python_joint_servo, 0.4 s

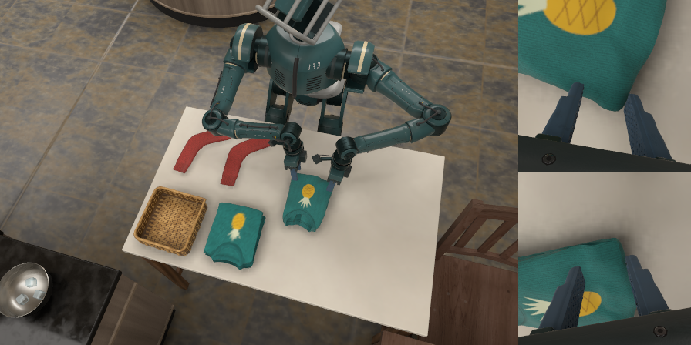R joints 72 8 -77 102 63 -95 -3, 404 71 54, 20 14 -97, -98 -1 -20, 42. L joints 91 61 -97 123 -99 73 -27, 415 206 52, 19 -13 -97, -98 -1 -19, 42. Torso joints 308. Base. Camera 1081 244 1407, -42 -20 -88, -29 95 -8
right.servo_j([1.259, 0.137, -1.346, 1.781, 1.100, -1.660, -0.051])
right.gripper.move(0.042)
left.servo_j([1.592, 1.057, -1.696, 2.145, -1.731, 1.270, -0.465])
left.gripper.move(0.042)
torso.move(0.308)
base.move(0.000, 0.000, 0.000)

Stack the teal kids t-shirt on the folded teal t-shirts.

right.servo_j([1.228, 0.139, -1.380, 1.771, 1.059, -1.627, -0.055])
left.servo_j([1.556, 1.054, -1.721, 2.174, -1.815, 1.249, -0.412])
